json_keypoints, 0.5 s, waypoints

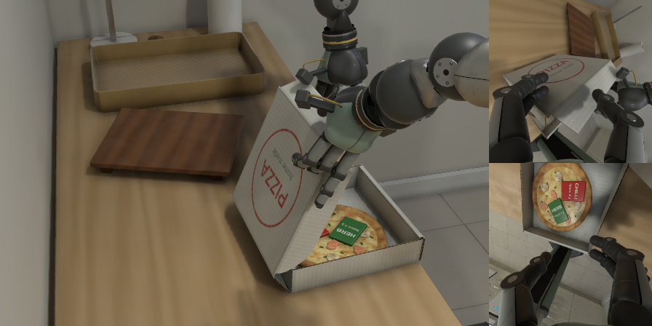R 433 -99 188, -10 21 -97, 40 -89 -23, 60, tips 0 -40 145, 23 38 147, 0 38 147, -23 102 129. L 546 57 274, 21 -72 -66, -42 -68 60, 69, tips 0 45 145, 23 -42 146, 0 -43 146, -23 -100 131. Base. Camera 840 849 791, -18 -81 -56, -97 22 -1
{"right": {"points": [444.6, -124.1, 304.9, 417.3, -63.6, 197.2, 449.1, -134.7, 178.9], "thumb": [0.0, -39.8, 145.1], "index": [23.0, 38.5, 147.1], "middle": [0.0, 37.9, 146.6], "ring": [-23.0, 102.4, 128.7]}, "left": {"points": [521.3, 143.4, 354.2, 527.3, 26.9, 301.4, 564.7, 87.6, 247.4], "thumb": [0.0, 44.5, 144.5], "index": [23.0, -42.3, 146.4], "middle": [0.0, -42.6, 146.4], "ring": [-23.0, -100.3, 131.3]}, "base": [0.0, 0.0, 0.000]}

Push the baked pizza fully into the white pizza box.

{"right": {"points": [407.5, -125.6, 298.4, 413.9, -62.2, 186.8, 433.6, -151.2, 175.2], "thumb": [0.0, -45.8, 145.1], "index": [23.0, 43.5, 147.1], "middle": [0.0, 43.9, 146.6], "ring": [-23.0, 102.5, 128.6]}, "left": {"points": [508.3, 143.2, 346.4, 523.7, 24.1, 301.6, 556.4, 84.4, 243.2], "thumb": [0.0, 44.9, 144.5], "index": [23.0, -42.6, 146.4], "middle": [0.0, -42.9, 146.4], "ring": [-23.0, -103.2, 128.5]}}
